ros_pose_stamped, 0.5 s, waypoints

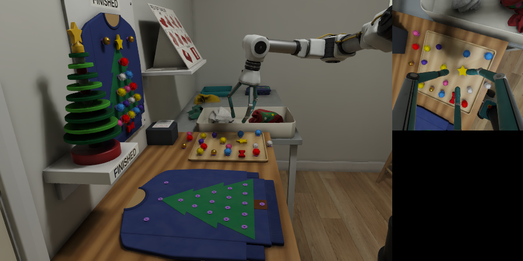R 484 -429 939, 20 -4 -98, -96 20 -21, 51, tips 0 -32 199, 28 16 199, -28 16 199. Base. Camera 466 717 1281, 17 -93 -32, -98 -16 -6
pose: {position: {x: 0.4840, y: -0.4288, z: 0.9392}, orientation: {x: -0.626, y: 0.773, z: -0.079, w: 0.067}}
gripper: {position: 0.0510}
thumb: {thumb_x: 0.0000, thumb_y: -0.0321, thumb_z: 0.1993}
index: {index_x: 0.0276, index_y: 0.0158, index_z: 0.1991}
middle: {middle_x: -0.0276, middle_y: 0.0158, middle_z: 0.1991}
base: {forward: 0.0000, left: 0.0000, turn_left: 0.000}

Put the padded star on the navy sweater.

pose: {position: {x: 0.4830, y: -0.4307, z: 0.8446}, orientation: {x: -0.633, y: 0.767, z: -0.081, w: 0.064}}
thumb: {thumb_x: 0.0000, thumb_y: -0.0312, thumb_z: 0.1993}
index: {index_x: 0.0267, index_y: 0.0153, index_z: 0.1991}
middle: {middle_x: -0.0267, middle_y: 0.0153, middle_z: 0.1991}
base: {forward: 0.0000, left: 0.0002, turn_left: 0.000}
